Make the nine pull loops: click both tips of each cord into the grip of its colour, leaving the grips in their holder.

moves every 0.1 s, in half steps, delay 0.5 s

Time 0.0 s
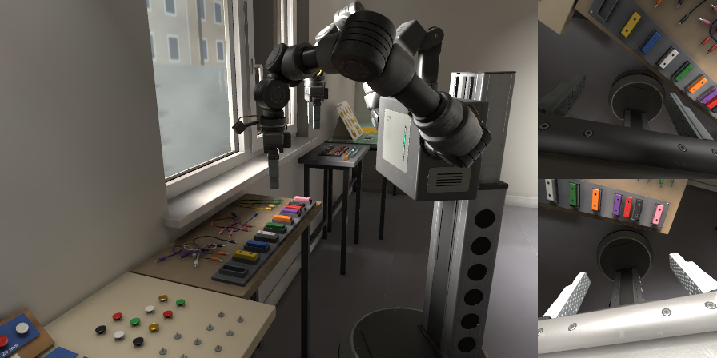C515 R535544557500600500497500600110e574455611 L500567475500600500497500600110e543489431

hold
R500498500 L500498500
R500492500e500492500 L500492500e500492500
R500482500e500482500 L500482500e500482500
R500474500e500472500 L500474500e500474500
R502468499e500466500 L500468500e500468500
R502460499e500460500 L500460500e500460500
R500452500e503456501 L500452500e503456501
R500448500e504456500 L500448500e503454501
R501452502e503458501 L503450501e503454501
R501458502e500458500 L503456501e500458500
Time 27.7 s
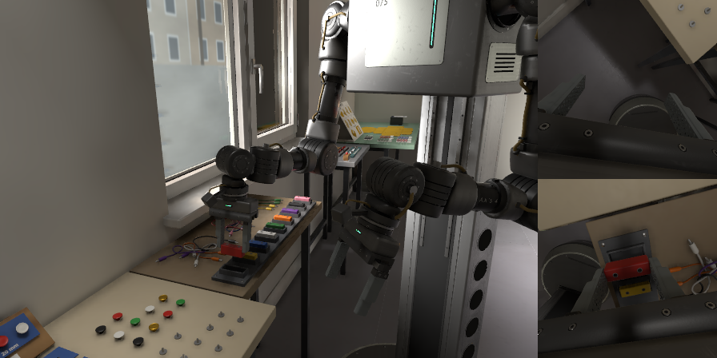C515 R473607456496600497408498539059e531559510 L530596392462592491475500597110e624563415

R500508500
R500504500
hold
hold
hold
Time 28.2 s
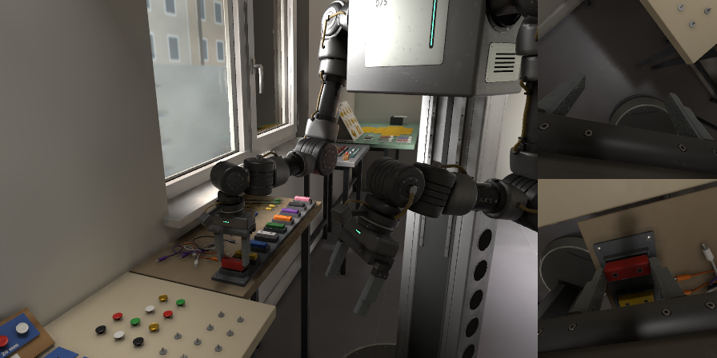C515 R473614456499600500408500538059e531559508 L530596392462592491475500597110e624563415

R500502500
R500506500
R500510500
R500512500
R500510500
hold
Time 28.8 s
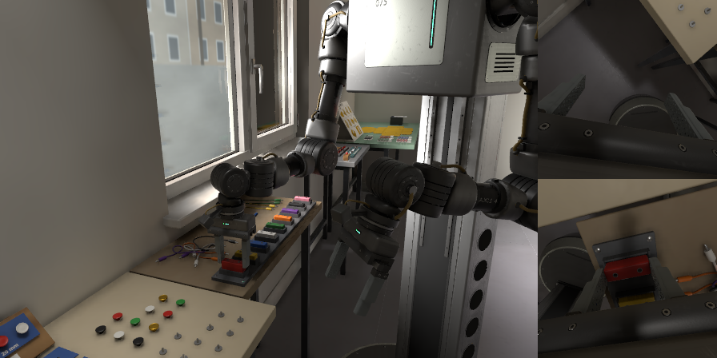C515 R473615456499600500408500539059e531559508 L530596392462592491475500597110e624563415

hold
R500500500500500500514
hold
hold
hold
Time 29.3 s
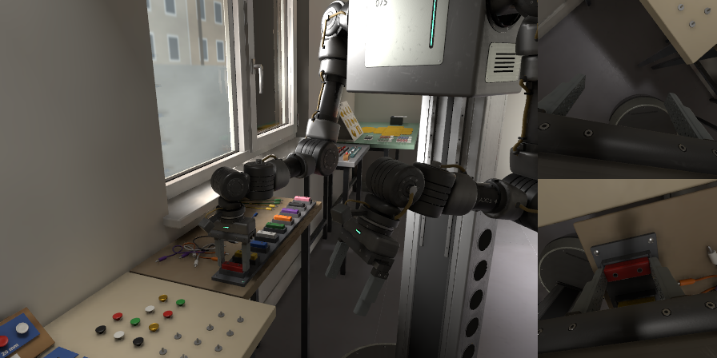C515 R473618456499600500408500539059e531559507 L530596392462592491475500597110e624563415

R500498500
R500490500
R500478500500500500460 L500500500500500500460
R500462500500502500460 L496498497502494499460
R502452499500504500460 L490494493506486499460
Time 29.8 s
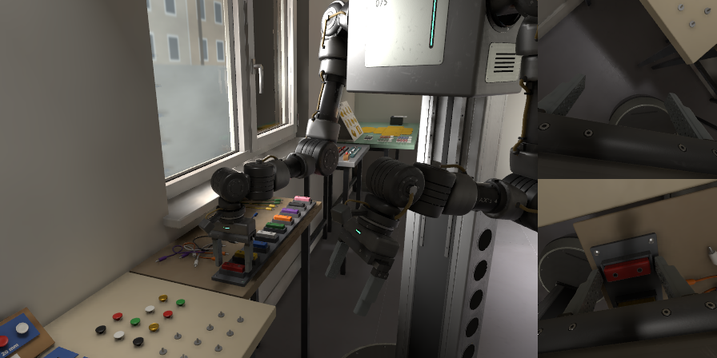C515 R473618456499600500408500538073e531559507 L530596392462592491475500597110e624563415

R503448496495508504460 L484490485509476500460
R504448494491514509466 L479486483513468499460
R506448493485522511500 L475484481513466499460
R507448490482526513500 L475484481513464499470
R508450489480528514500 L477486480513464499500
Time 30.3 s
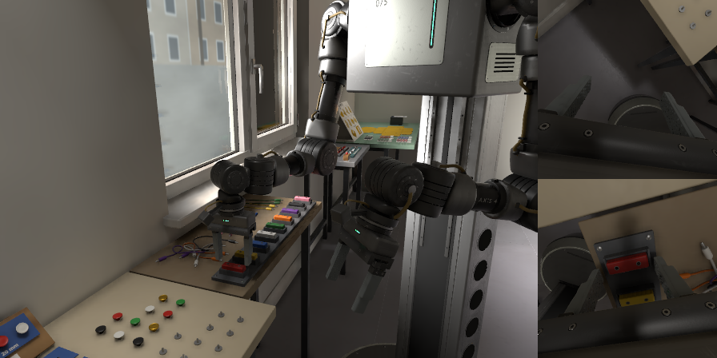C515 R474610456499600500408499540056e530559508 L529596391463592491471498596080e622563414

R508452489480528514500 L475486481513464500500
R507456490481526511500 L474486481513464500500
R506462493484520508500 L475484481513464499500
R504478494489512505500 L479486483510470498500
R501490497 L485490487508478498500
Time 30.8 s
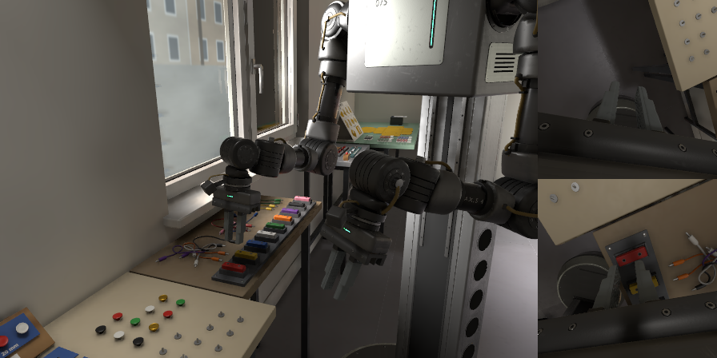C515 R475596453487598487418497557022e533560515 L523592386467594490442488581022e613562407

L492496493504488500500
hold
hold
L500498500500500500500
hold
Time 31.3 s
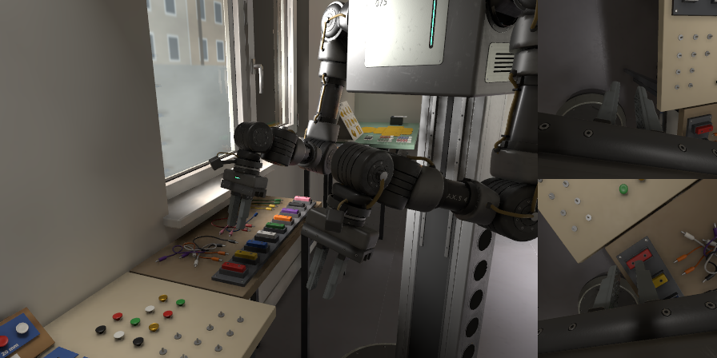C515 R476588452478595478428499570022e533561520 L517588381471595491422481559022e604561402

R500502500 L500502500
R500510500e496510502 L502510499e501510497
R500526500e495526503 L501526502e501526497
R500542500e498540501 L500540500e500540500
R500546500e502544499 L500546500e501544502
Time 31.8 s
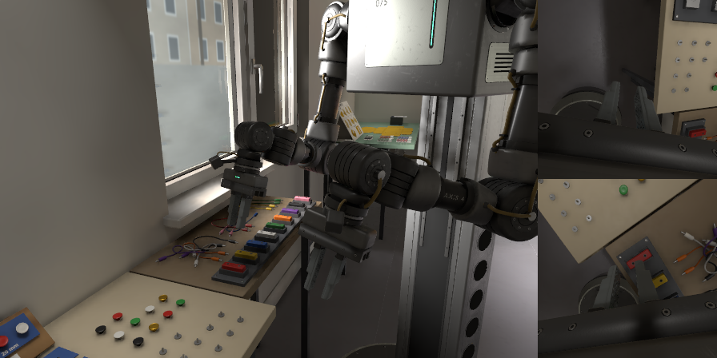C515 R476588452478595478428499570022e533561520 L516588381470595491420481557022e603561402

R500544500e502544499 L500546500e501544502
R500534500e496540502 L500534500e498540496
R500518500e496524502 L500516500e498524496
L500504500
hold
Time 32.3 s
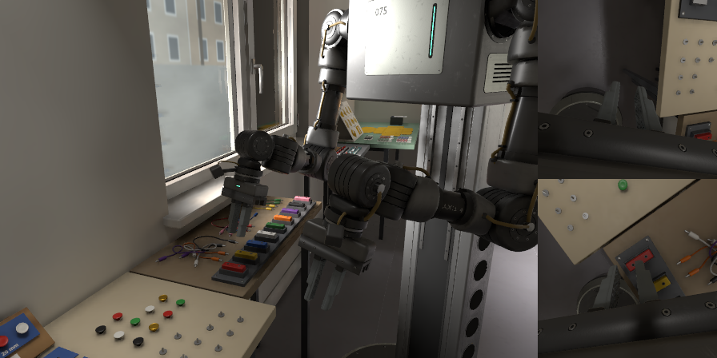C515 R476596452478595478428499570022e533568520 L516596381470595491421481558022e603568402

hold
hold
hold
B500500497
B500500490
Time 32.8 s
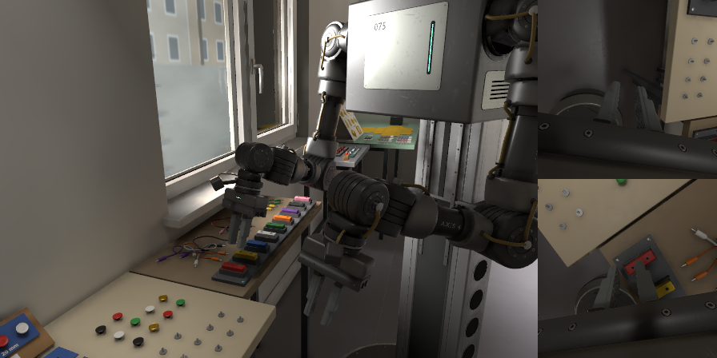C515 R476601452478595478428499570022e533573520 L516601381470595491421481558022e603573402

B500500482
B500500474
R499500503500502500500 B500500466
L498500501 B500500458
B500500452
R501500502 B500500446
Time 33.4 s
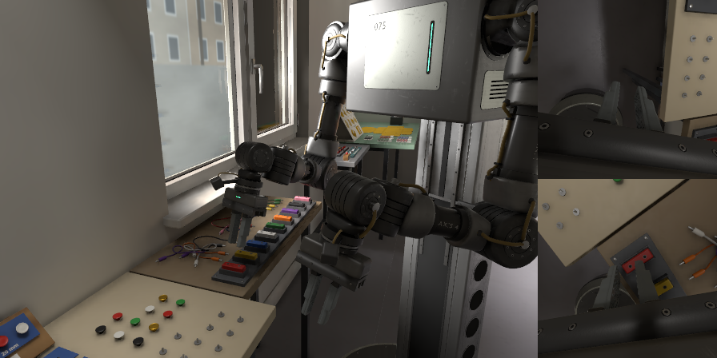C515 R476601455477595479430499571022e534573522 L514601383470595492422481560022e601573402

B500500441
L501500502 B500500434
B500500430
B500500426
B500500423
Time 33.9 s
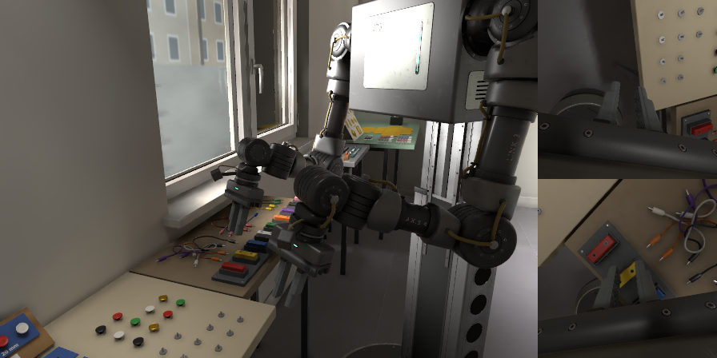C515 R473601476474595483443499582022e542573532 L499601399469595497433481572022e588573403

B500500421
L500498500 B500500419
B500500418
B500500418
L501500502 B500500419
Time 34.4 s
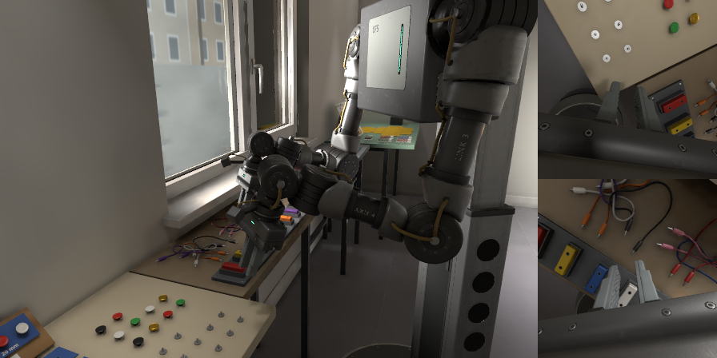C515 R477601510471595491468499595022e558573546 L481601429470595505455481587022e568573409

B500500420
B500500423
B500500426
B500500429
B500500435
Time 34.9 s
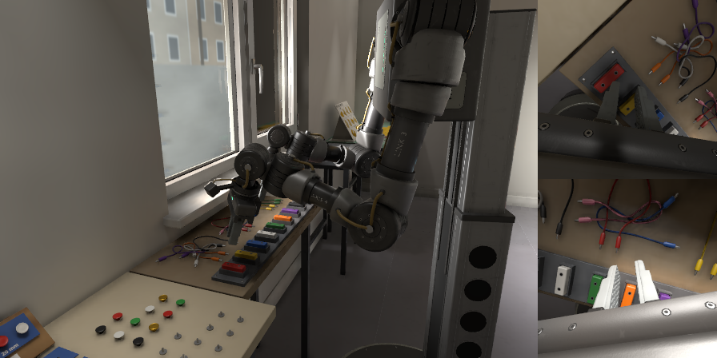C515 R493601547469595500498499600022e581573556 L471601468473595514484481597022e548573422

L499500498 B500500440
B500500445
B500500451
B500500458
B500500466
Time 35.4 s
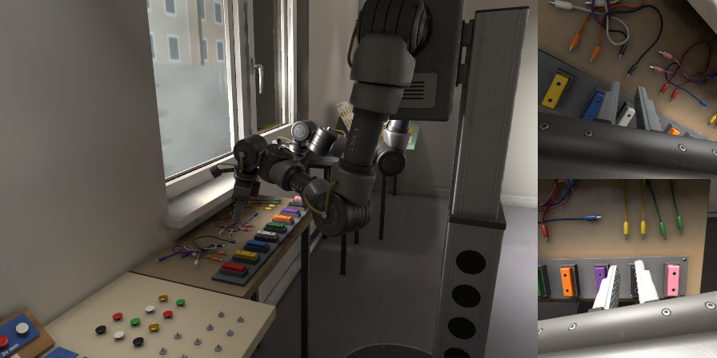C515 R516601574470595509526499597022e603573558 L474601504478595521511481598022e534573439

L499500498 B500500473
R499500498 B500500481
L499500498 B500500489
R497500499 L499500498
hold
